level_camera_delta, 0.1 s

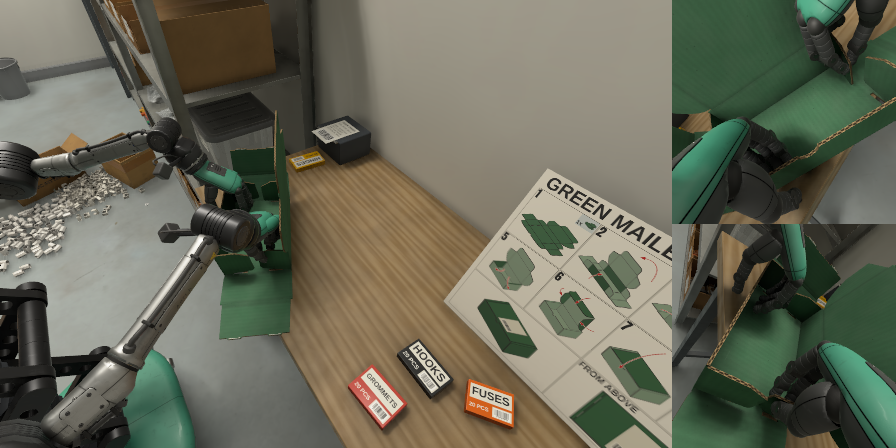R -145 547 448, 14 99 2, 4 -3 100, 0, tips 14 38 124, 24 50 124, 3 50 126, -11 43 56, -22 42 51. L -245 569 578, -5 99 -14, -99 -6 -9, 28, tips 15 -25 125, 21 -68 126, 4 -69 125, -13 -69 122, -27 -71 109. Base. Camera 1394, 1 72 70, 100 -1 0

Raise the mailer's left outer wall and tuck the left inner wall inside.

R500502500500500500500t502529486i496486493m502488494r500500500l501499500 L500500500500500500489t500494500i500506500m500505500r500505500l500505500 B500500500
